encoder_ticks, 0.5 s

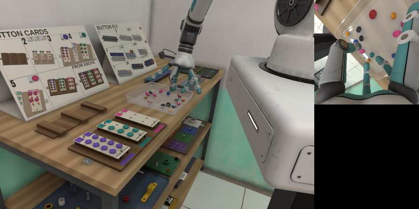R joints 71 52 88 14 53 33, 283 -497 68, 12 26 -96, -39 -88 -28, 52, tips 0 -34 147, 111 -36 131, 20 27 146, -20 27 147, -112 -37 129. Torso joints 780. Base. Camera 264 410 393, 9 -91 -41, -99 -13 8
2856,2640,3046,2208,2653,2423,52,0,-34,147,111,-36,131,20,27,146,-20,27,147,-112,-37,129,780,0,0,2048

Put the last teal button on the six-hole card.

2869,2621,3090,2278,2583,2598,52,0,-33,146,113,-37,129,20,27,146,-20,27,147,-112,-37,129,780,0,0,2048
